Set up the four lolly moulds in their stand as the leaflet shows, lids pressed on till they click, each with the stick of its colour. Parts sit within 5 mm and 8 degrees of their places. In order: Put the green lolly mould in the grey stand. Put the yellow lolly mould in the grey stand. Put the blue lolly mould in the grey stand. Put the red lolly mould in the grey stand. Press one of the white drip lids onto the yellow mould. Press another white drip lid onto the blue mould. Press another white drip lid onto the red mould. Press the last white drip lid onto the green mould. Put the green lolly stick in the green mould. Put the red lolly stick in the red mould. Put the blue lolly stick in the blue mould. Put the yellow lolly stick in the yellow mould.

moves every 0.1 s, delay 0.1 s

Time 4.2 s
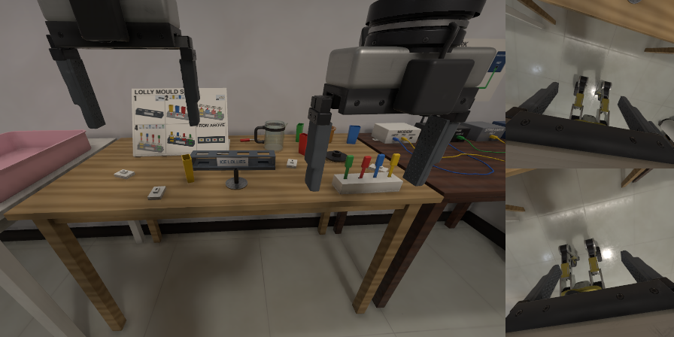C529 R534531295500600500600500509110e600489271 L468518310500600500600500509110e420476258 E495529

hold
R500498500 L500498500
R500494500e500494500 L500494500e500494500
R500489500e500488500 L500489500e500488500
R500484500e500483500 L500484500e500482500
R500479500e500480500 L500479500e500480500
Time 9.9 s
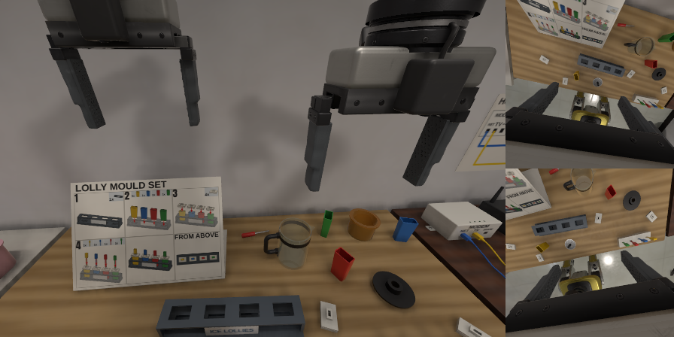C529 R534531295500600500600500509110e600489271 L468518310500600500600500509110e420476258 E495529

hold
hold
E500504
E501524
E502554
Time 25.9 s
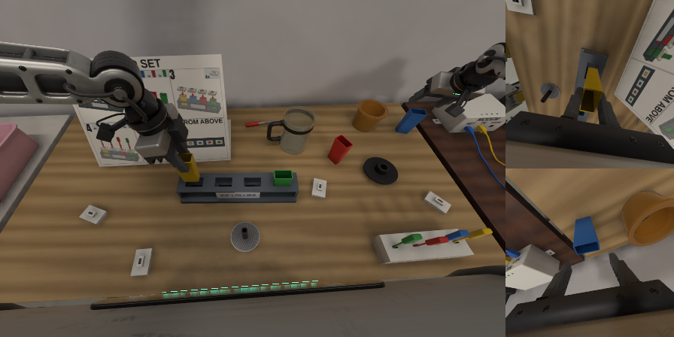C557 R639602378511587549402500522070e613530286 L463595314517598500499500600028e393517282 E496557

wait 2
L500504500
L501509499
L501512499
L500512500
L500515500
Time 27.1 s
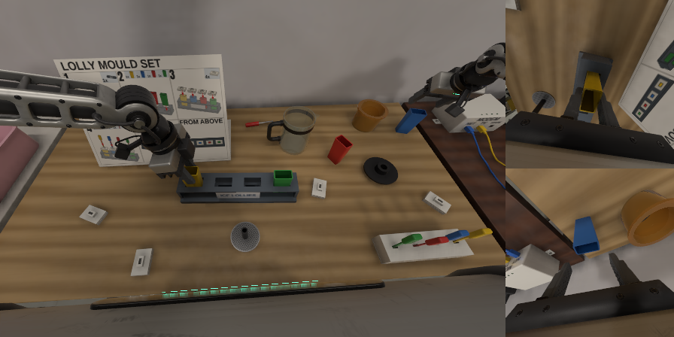C557 R639602378511587549402500522070e613530286 L463609314517598500500500600028e396523284 E496557

L500511500
L500509500
L500505500
L500502500
hold
hold
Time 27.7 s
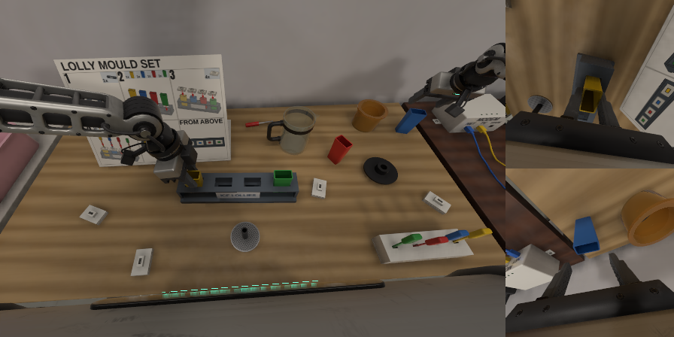C557 R639602378511587549402500522070e613530286 L463613314517598500500500600028e397526285 E496557

L500500500
hold
hold
hold
L500500500500500500514
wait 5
R500503500 L500496500
R500510501 L500485500
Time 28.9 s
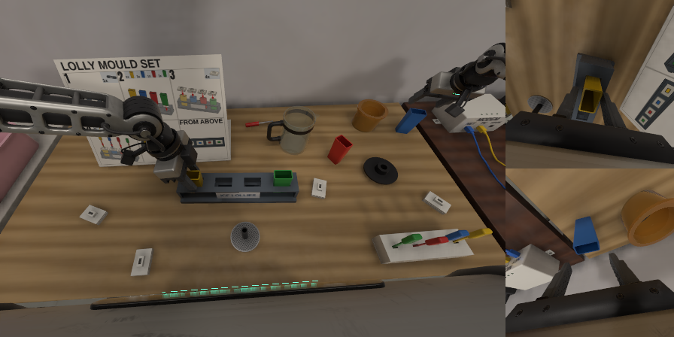C557 R639602378511587549402500522070e613530286 L463613314517598500500500600042e397526285 E496557

R500517502 L499475501
R500521501 L495468505
R500521500 L488466511
R500518500 L479467519
R499514500500500500475 L472471525
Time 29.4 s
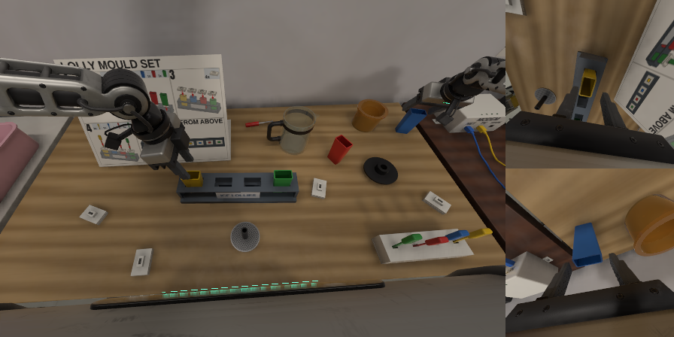C557 R639611378511587548402500522070e609537289 L460598317517598500500500600042e392519281 E496557

R500507500 L468474529
L467475530
L466477530e498492496
L467479530
L469482528
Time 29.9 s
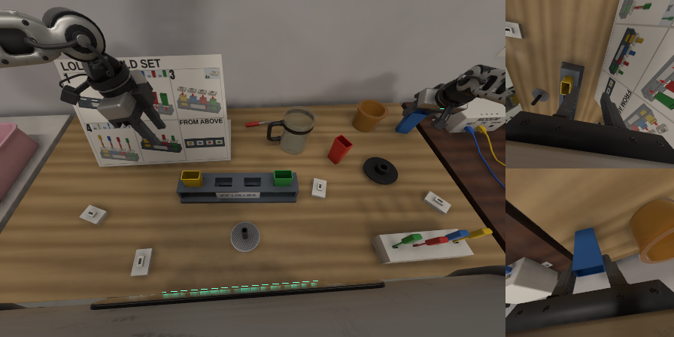C557 R639614379511587549402500522048e609539290 L444586331518598500500500600042e389516277 E496557

R499495500 L474484524
R498483499 L481489518
R494471496500499500500 L488493511
R484467489 L494497505
R474470482500498500500
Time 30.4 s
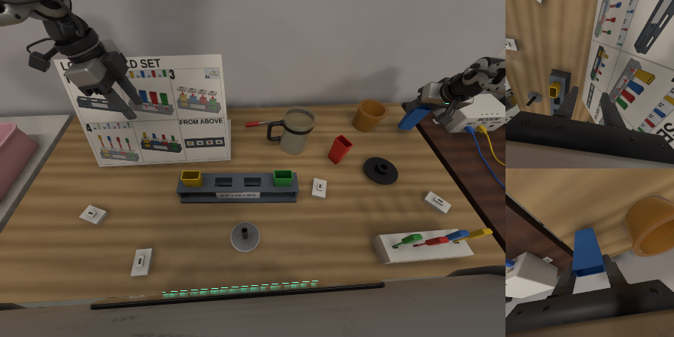C557 R637607378510587549402500521048e612533287 L432578342518598500500500600042e391514278 E496557

R465474477e523478468
R459478474500498501500e520488469
R457480474500498500500e516494472
R455484474499498500500
R454486474499498500500
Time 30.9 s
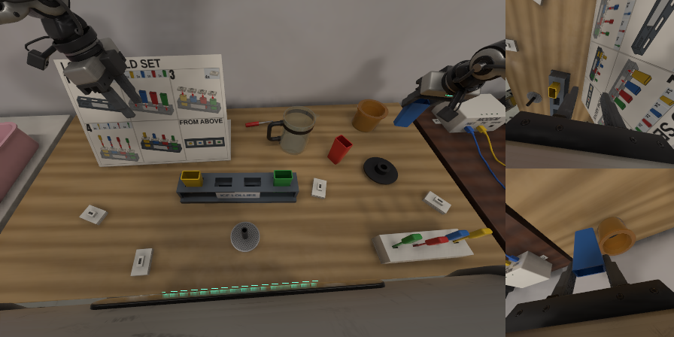C557 R617593365509586550402500518048e625522269 L431578343517598500500500600042e391514278 E496557

R453488474500498501500
R453490474500498501500
R452491475499498500500
R452491476499498500500
R451492477499498500500e495494510
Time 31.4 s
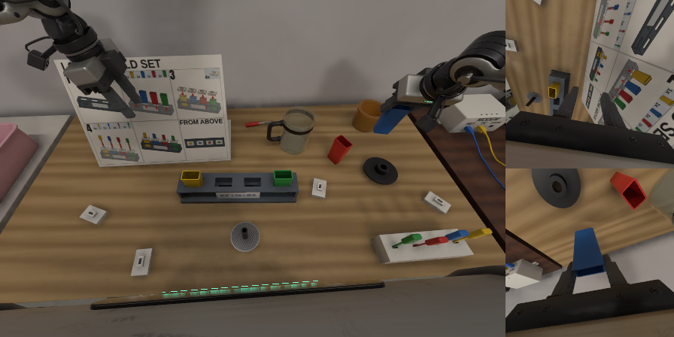C557 R591586351507587550401500514048e626521265 L431578343517598500500500600042e391514278 E496557

R451494477500498500500e493492514
R450494478500498500500e490492519
R450495479500498500500e488492523
R449495481500498500500e483492529
R448497481499498500500e477491534
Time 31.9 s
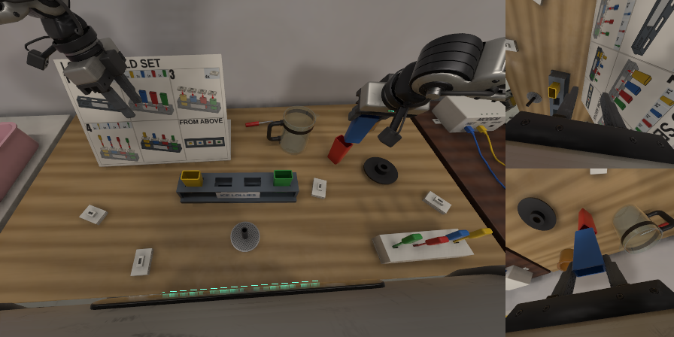C557 R564583339506586550401500511048e620517277 L431578343517598500500500600042e391514278 E496557

R448497482499498500500e472490536
R449497483500498500500e468491536 L500500500
R448498483500498501500e463494536
R447499484500498501500e456495536
R447499485500497500500e453495533
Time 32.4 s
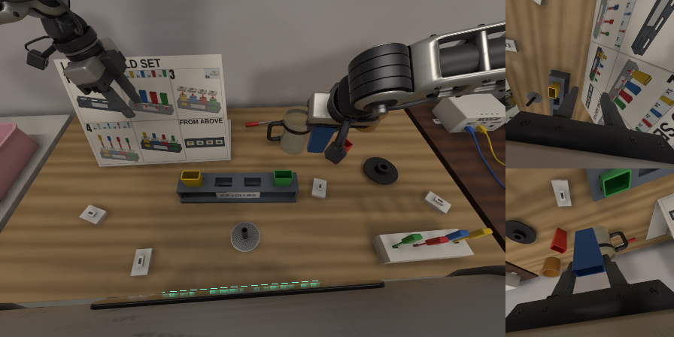C557 R536581329503587550400500507048e601513296 L431578343517598500500500600042e391514278 E496557

R448500487e449497529
R447501487500498500500
R446502488500498500500
R447503488500498500500
R447505489500498501500e446505511
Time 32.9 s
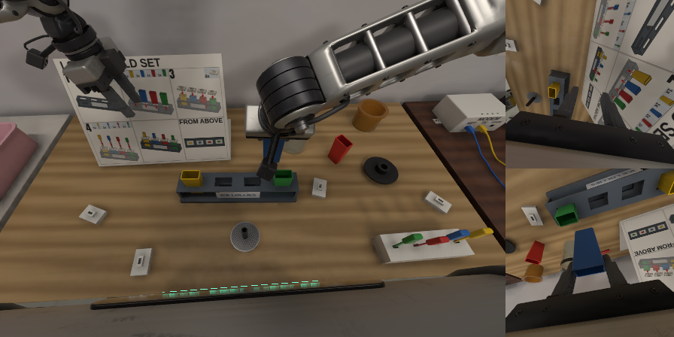C557 R508582322502587550400501503048e571513309 L431578343517598500500500600042e391514278 E496557

R448508490500497501500e446506506
R452513492
R459519493500498500500
R475522496
R491522498
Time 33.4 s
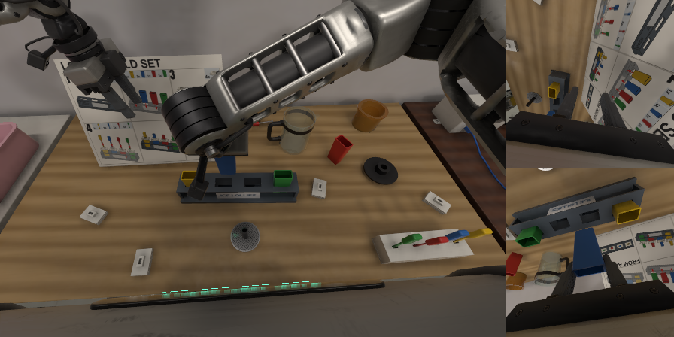C557 R483589317501587550400501500048e547520311 L431578343517598500500500600042e391514278 E496557

R499515500
R501507500
R500502500
hold
hold
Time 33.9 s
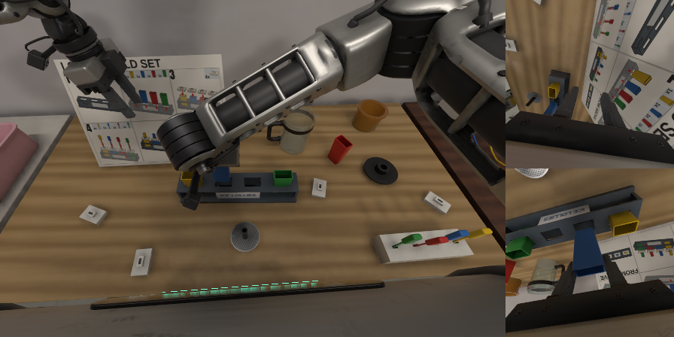C557 R482594317500587550400500500048e547523311 L431578343517598500500500600042e391514278 E496557

R500504500
R499509500
R499512500
R500513500
R500515500
R500518500
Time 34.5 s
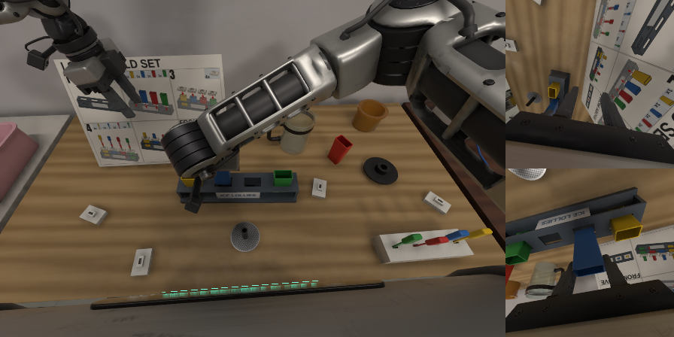C557 R482599317500587550400500500048e546526311 L431578343517598500500500600042e391514278 E496557

R500521500
R500522500
R500517500
R500513500
R500511499e497504499
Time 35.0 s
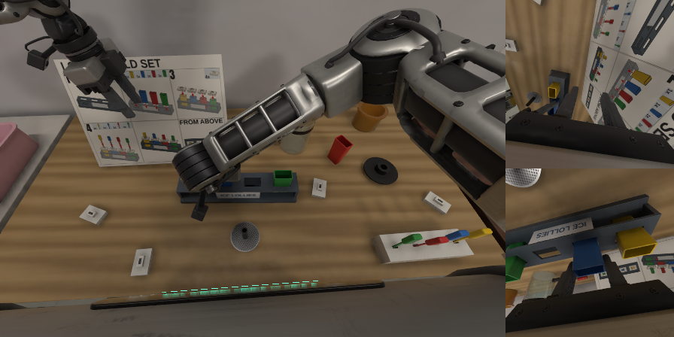C557 R482610317500587550400500500048e544533310 L431578343517598500500500600042e391514278 E496557

R500510500
hold
R500502500
hold
hold
R500500500
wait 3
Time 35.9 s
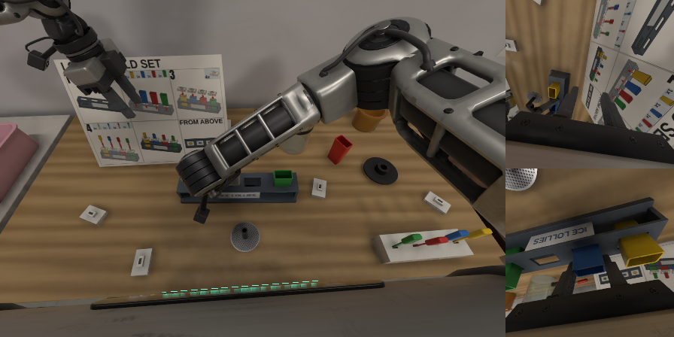C557 R481613317500587550400500500048e543534310 L431578343517598500500500600042e391514278 E496557

R500500500500500500510
hold
hold
hold
R500496500 L500500499500502500500
R500485500 L500500497500506501500
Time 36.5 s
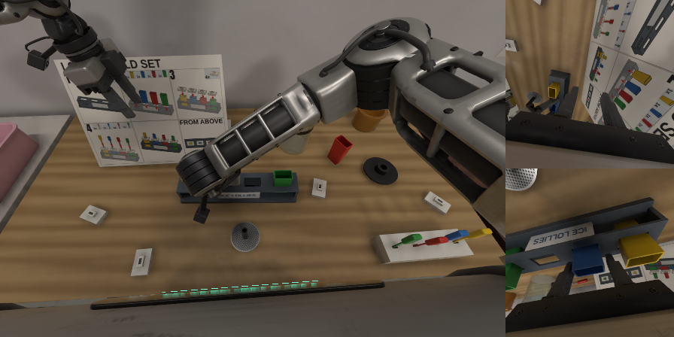C557 R481613317500587550400500500058e543534310 L431578343517598500500500600042e391514278 E496557

R503475501499499500500 L500500494500511501500
R511471504497497500500 L500500492500515502500
R522473510495495500500 L500500491500518502500
R534480515492493500500 L501500491500519502500
R543487519491491500500e558480498 L500500491501518502500
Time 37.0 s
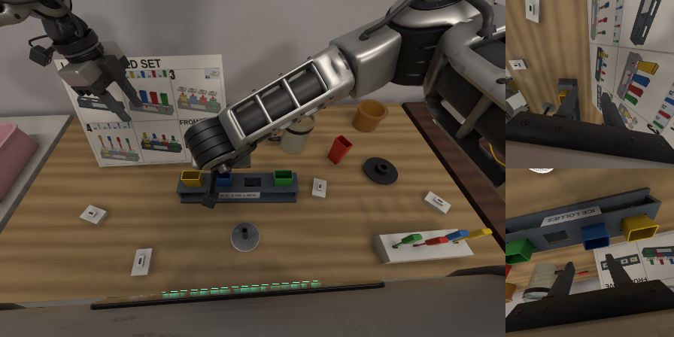C557 R490599321497590544400500492058e558524312 L431578339514599496528500596042e390515278 E496557

R546491520491491499500 L500500491501518502500
R547492520491491498500 L499500491501518502500
R547493520491491498500 L500501491501518502500
R547494520491491498500 L500500492501518502500
R547495520491490498500 L500499492501519502500
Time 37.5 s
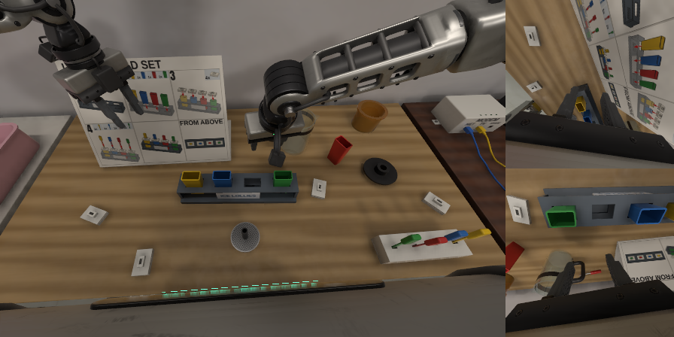C557 R513596331493595529403500477058e582518307 L431579334509599494556500583042e389515276 E496557

R547495521492490497500 L500500492501518502500
R548495521492491497500 L500500491501518501500
R548496520491491496500 L499500491501518501500
R548496520492490496500 L499500492502518501500
R547496520492490496500e512499491 L500500492502518501500
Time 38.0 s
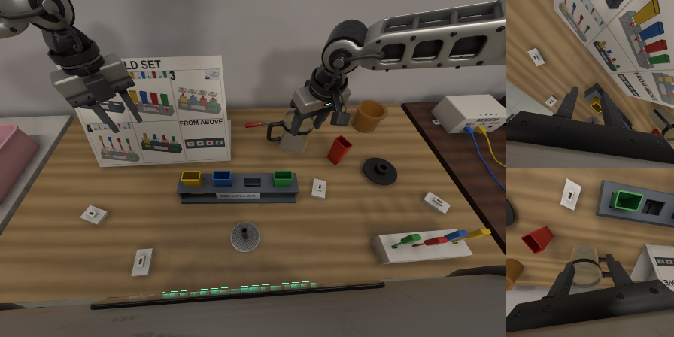C557 R541593343495599511409500459058e601518297 L431579329504600495583500556042e387515274 E496557

R545497518493491496500e506498495 L500500492502518501500e498497496
R538497516494493496500 L500500492502518501500
R528498512495495497500 L500500492502518501500
R517499507497496498500 L500500492501518501500
R508500503 L500501492501517501500
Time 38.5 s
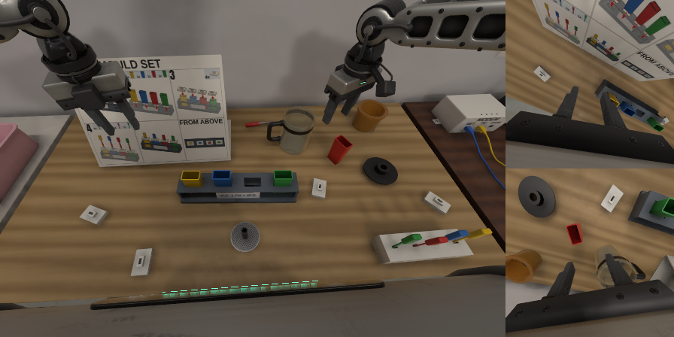C557 R559591350499600500414499449058e603517296 L431578325501600498596500529042e385514271 E496557

R502500501 L500501493502514500500
L501500495501511500500
L501500497500507500500
L500500499
hold
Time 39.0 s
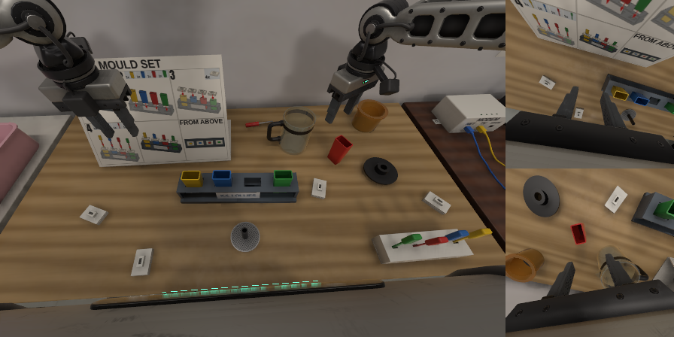C557 R560591350500600500415500448058e603518296 L431579323500600500600500508042e384515269 E496557

hold
hold
B499500498
B494500489
B487500475
R502499499 L501499500 B479501460
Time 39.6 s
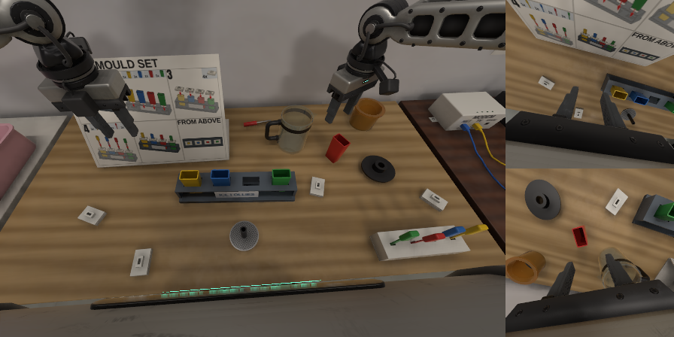C557 R560591350500600500415500448058e602517297 L431579323500600499600500508042e384515268 E496557

L502499500 B472501447
L501500500501501500500 B466502437
R501500499 B463502431
L500499499 B462503428
B463503428
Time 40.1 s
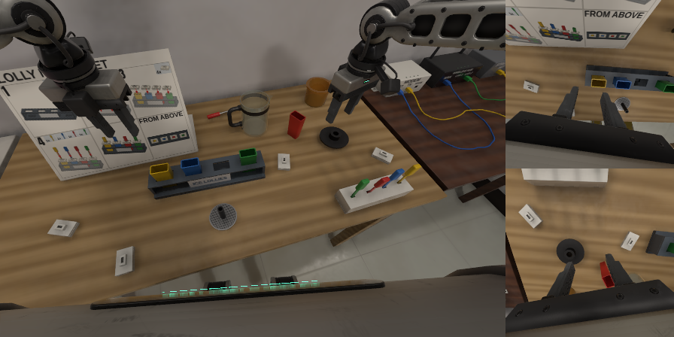C557 R560591350500600500415500448058e603518295 L431579323500600500600500507042e384515269 E496557

B464502431
B468502438
B473501448
B480501461
R498500501 B487501475
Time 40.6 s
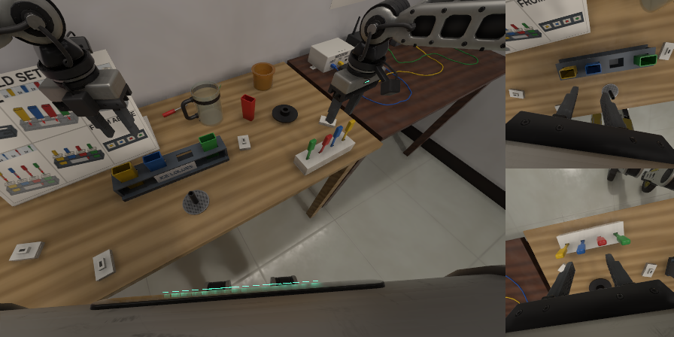C557 R560591350500600500415500448058e602518298 L432578323500600500600500507042e383515269 E496557

L499501500 B494500491
R498500501 L498501500 B490500508
B477499524
R499499499 L499499498500499500500 B461499538
L499498496 B450498547
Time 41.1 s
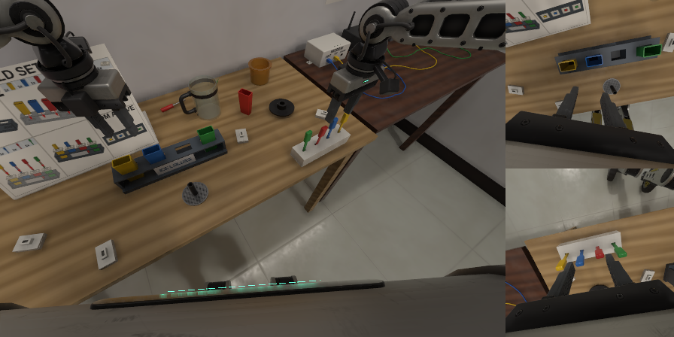C557 R560591350500600500415500448058e604517295 L431579322500600500600500508042e384515272 E496557

R499499499 B448498550
B453498545
B465499534
B481499518
L501501502 B500499510
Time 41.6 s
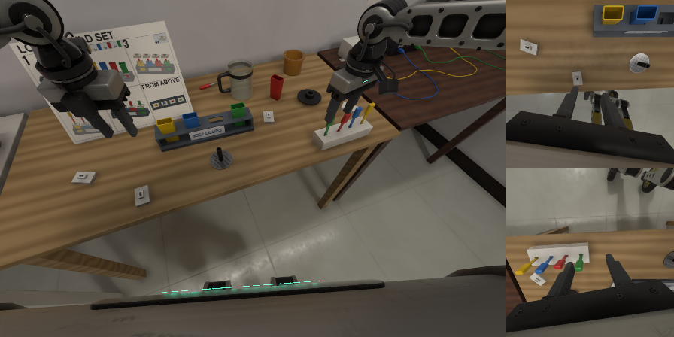C557 R559591351500600500415500448058e603518297 L431578323500600500600500508042e384515270 E496557

R502502502 L502501503 B518500516
B534501532
R498501502 L498502501 B546502547
B554503557
B557503561
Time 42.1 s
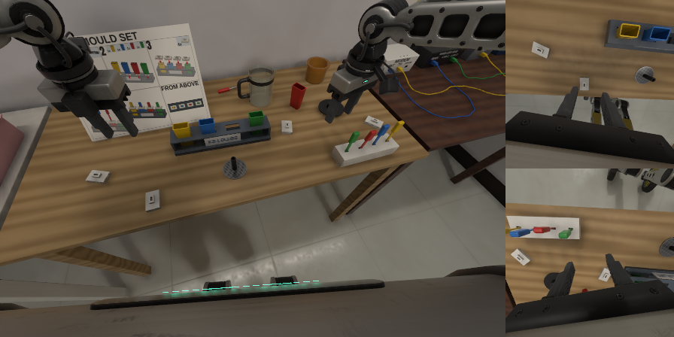C557 R559591351500600500415500448058e603518296 L431578323500600500600500508042e384515269 E496557

R499500500 L499500500 B555503558
B547503550
B535502538
R501499498 L501499499 B519501522
R502499498
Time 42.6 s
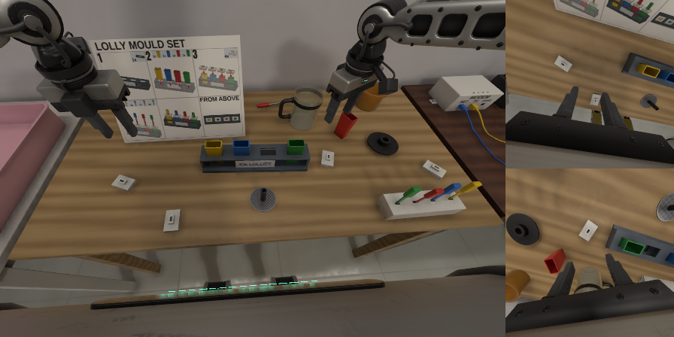C557 R559591350500600500415500448058e603518293 L431579322500600500600500508042e384515268 E496557

L502499499
R501499499
hold
hold
hold
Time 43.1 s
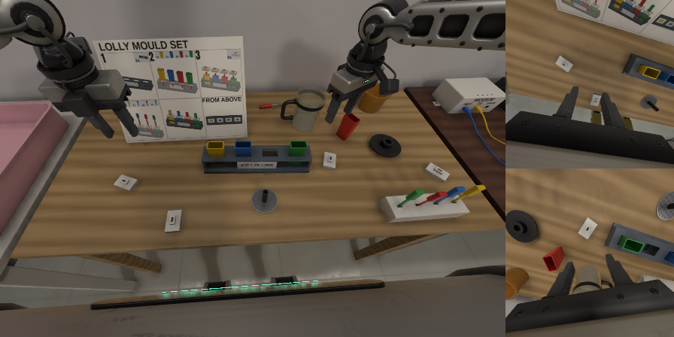C557 R560591351500600500415500448058e603518296 L431579323500600500600500508042e384515269 E496557

R509500507500500500496
R519500515
R528501522
R533503527
R535506529
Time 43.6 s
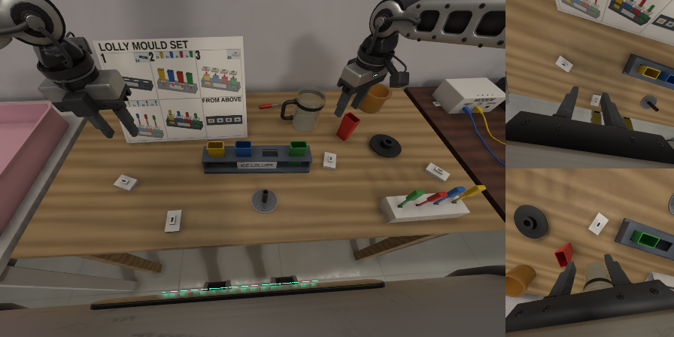C557 R571592359500600500415500448054e602520297 L431579323500600500600500508042e384515269 E496557

R534510527
R525517520
R516522513
R507522506
R502517502
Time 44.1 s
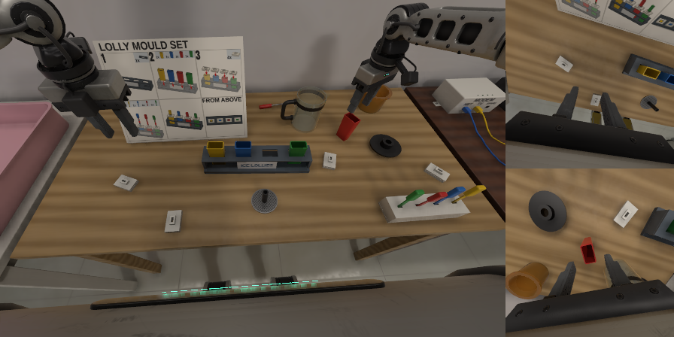C557 R582599369499600499414499448054e597526300 L431579323500600500600500508042e384515269 E496557

R500509500
R500503500
hold
hold
R500508500 L505508490500500500492
R500516500 L511518480
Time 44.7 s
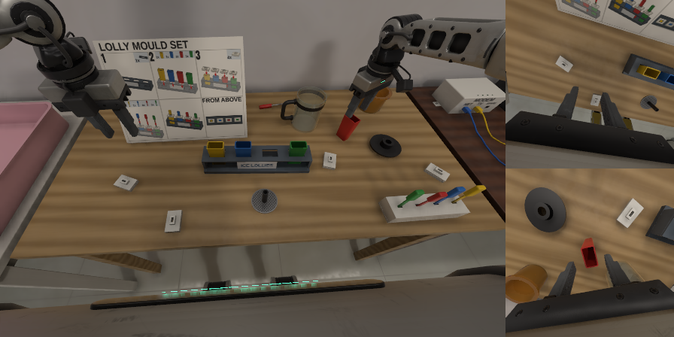C557 R582603369500600500415500448054e596529301 L431579322500600500600500508042e384515269 E496557

R500520500 L516526471
R500519500 L519531466
R500518500 L519533464
R500515500500500500471 L519534465
R500509500 L519536466
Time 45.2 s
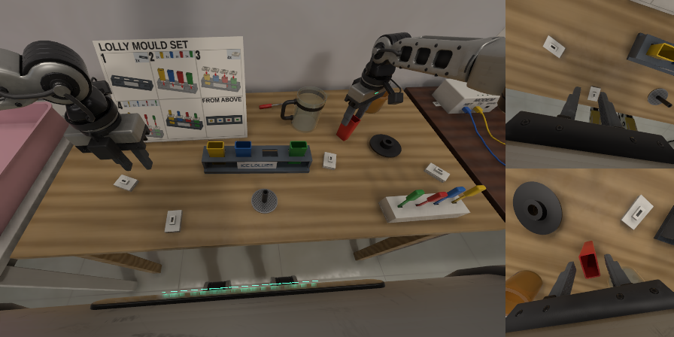C557 R582612369500600500415500448054e594533302 L440592308500600500600500508034e382520267 E496557

L518537468e506513510
L515537473
L511536479
L506531488
R500499500 L502525496
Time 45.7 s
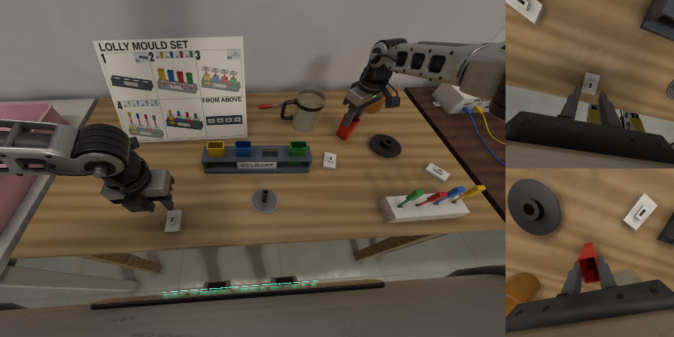C557 R582614369500600500415500448027e593535302 L448612292500600500600500508034e385529272 E496557

R499487500501498500500 L500515500
R495473498501496500500 L500506500
R483464493500490500500 L500501500
R471464487499484500500
R462468483499481500500e505476497 Le500500500
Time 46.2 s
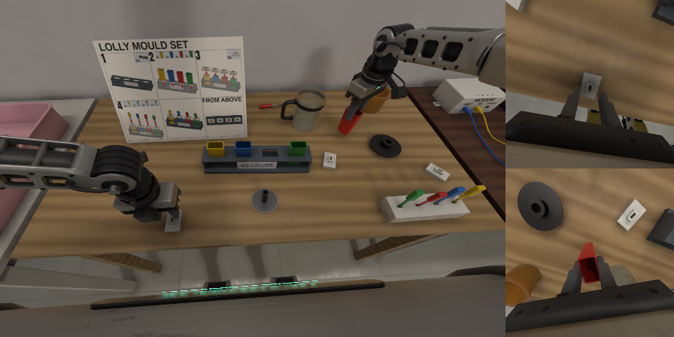C557 R577603367500600500421500439027e597526300 L449619291500600500600500508034e386532274 E496557

R458473481500481500500
R455478480500481500500
R454481480500481500500
R453483480499481500500
R452485479499481500500
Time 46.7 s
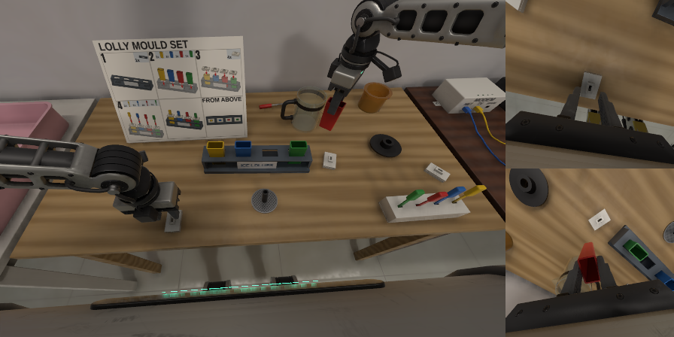C557 R556591357500600501444501417027e597519300 L449619291500600500600500508034e386532274 E496557

R451487479500481500500
R451490479500481500500
R451494479499481501500e477493510
R451499479499481501500
R456509481500482500500
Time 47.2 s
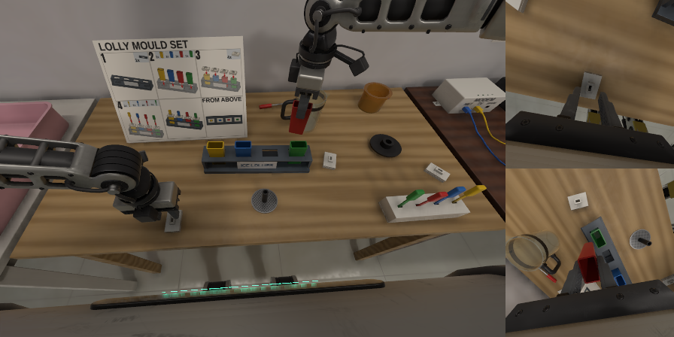C557 R528585345500600500480500402027e584514306 L449619291500600500600500508034e386532274 E496557

R463518484500484500500
R479523491500489500500
R493523497
R499516499500499501500
R500507500
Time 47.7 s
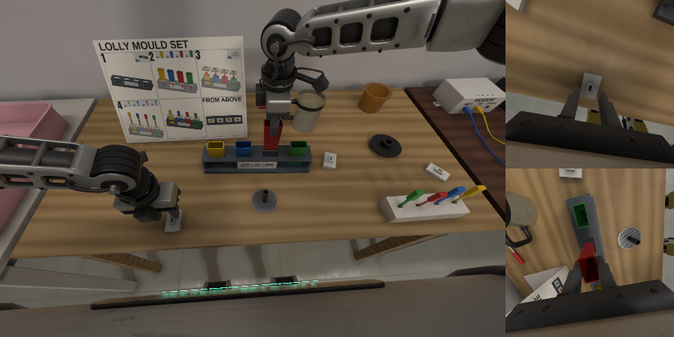C557 R515594339501600500501500400027e577520309 L449619291500600500600500508034e386532274 E496557

R500502501500500500500
hold
R500500500
hold
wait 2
R501505500
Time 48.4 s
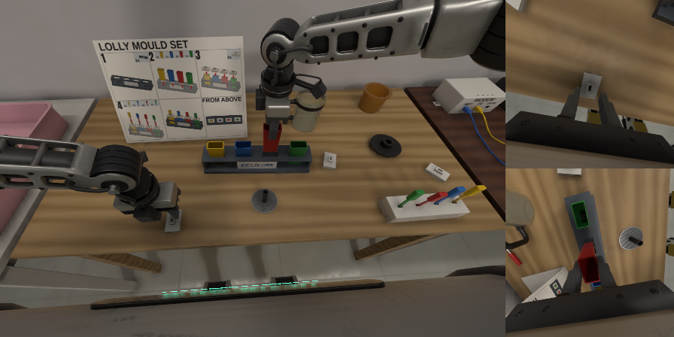C557 R515595339500600500501500400027e577520309 L449619291500600500600500508034e386532274 E496557

R502510500
R502514500
R501516500
R500522500
R500526500
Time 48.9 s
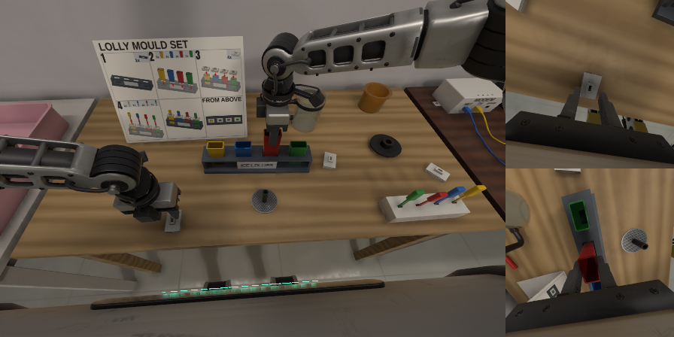C557 R515602339500600500501500400027e577523309 L449619291500600500600500508034e386532274 E496557

R499523500
R499517500
R500514500
R501512500
R500507500
